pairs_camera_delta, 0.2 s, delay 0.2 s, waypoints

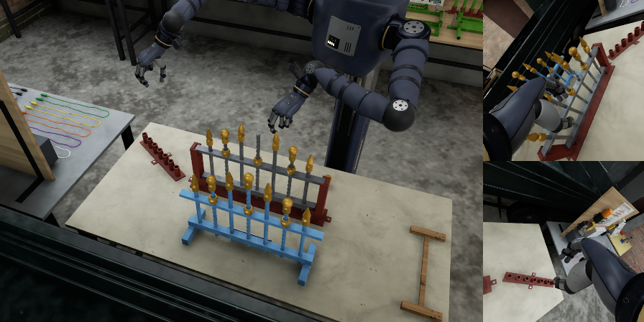R -314 -287 1455, 1 70 71, -93 28 -26, 40, tips 15 19 124, 24 74 125, 6 74 125, -10 41 66, -22 40 59. L 138 -120 1427, -3 75 67, 84 -34 42, 42, tips 14 -18 125, 24 -75 126, 6 -75 126, -10 -40 66, -21 -39 60. Base. Camera 1252, -1 -70 -71

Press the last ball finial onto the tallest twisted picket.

R: position x=+1 y=+0 z=-1 rotation rx=+0.0 ry=-0.8 rz=-0.3 grip=-1 thumb thumb_x=+0 thumb_y=+0 thumb_z=+0 index index_x=+0 index_y=+0 index_z=+0 middle middle_x=+0 middle_y=+0 middle_z=+0 ring ring_x=+0 ring_y=+0 ring_z=+0 little little_x=+0 little_y=+0 little_z=+0 | L: position x=+52 y=+64 z=+61 rotation rx=+0.2 ry=+0.3 rz=+0.1 grip=+1 thumb thumb_x=+0 thumb_y=+0 thumb_z=+0 index index_x=+0 index_y=+0 index_z=+0 middle middle_x=+0 middle_y=+0 middle_z=+0 ring ring_x=+0 ring_y=+0 ring_z=+0 little little_x=+0 little_y=+0 little_z=+0 | base forward=+0 left=+0 turn_left=-0.1
